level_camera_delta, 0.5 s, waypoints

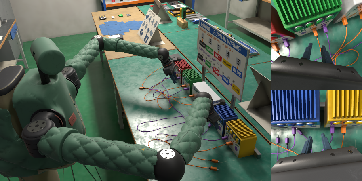R 359 934 1117, 38 91 17, 41 0 -91, 31. L 213 936 1629, 39 91 -14, -34 0 -94, 31. Camera 1024, -4 52 85, 100 7 0

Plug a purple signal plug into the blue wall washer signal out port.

R482518558500481500500 L454498512500569500500
